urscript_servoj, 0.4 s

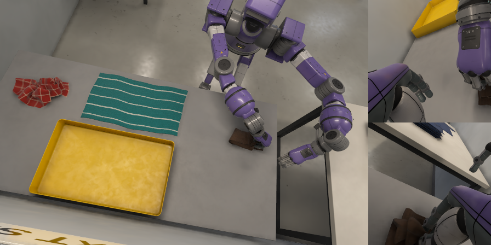R joints 119 -22 -80 30 100 -62 -41, 555 267 837, -1 0 -100, 5 100 0, 2, tips 17 35 126, 23 52 126, 3 53 126, -13 47 122. L joints 124 61 -75 64 108 -75 -42, 614 388 928, 0 0 -100, -73 68 0, 56, tips 15 -12 124, 21 -82 125, 4 -83 125, -13 -83 122. Torso joints 291. Base. Camera 1041 -87 1882, -38 -3 -93, -37 92 12
servoj([2.0746, -0.3905, -1.3970, 0.5269, 1.7411, -1.0811, -0.7079]) # right
rq_move(249) # right
set_thumb([0.017, 0.035, 0.126]) # right
set_index([0.023, 0.052, 0.126]) # right
set_middle([0.003, 0.053, 0.126]) # right
set_ring([-0.013, 0.047, 0.122]) # right
servoj([2.1710, 1.0630, -1.3115, 1.1124, 1.8767, -1.3019, -0.7290]) # left
rq_move(107) # left
set_thumb([0.015, -0.012, 0.124]) # left
set_index([0.021, -0.082, 0.125]) # left
set_middle([0.004, -0.083, 0.125]) # left
set_ring([-0.013, -0.083, 0.122]) # left
set_torso([0.291])
set_base([0.000, 0.000, 0.0000])

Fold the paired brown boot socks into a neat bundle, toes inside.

servoj([2.0669, -0.4012, -1.3961, 0.5081, 1.7368, -1.0750, -0.7196]) # right
rq_move(255) # right
set_thumb([0.018, 0.065, 0.113]) # right
set_index([0.019, 0.035, 0.119]) # right
set_middle([0.005, 0.044, 0.121]) # right
set_ring([-0.013, 0.048, 0.122]) # right
set_thumb([0.015, -0.011, 0.124]) # left
set_ring([-0.013, -0.083, 0.121]) # left
